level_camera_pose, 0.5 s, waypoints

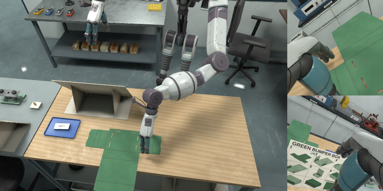R -248 597 945, 0 100 0, -42 0 -91, 119, tips 21 -13 152, 30 130 154, 6 130 155. L -11 988 532, 0 100 -2, 13 2 99, 119, tips 21 14 152, 30 -130 154, 6 -130 154. Base. Camera 1042, -2 76 65, 100 3 0
R438649486500600500458500409119t500500500i500500500m500500500 L497747383500600498513502599119t500500500i500500500m500500500 B500500500

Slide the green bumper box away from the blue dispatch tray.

L497758383500600499513501599119
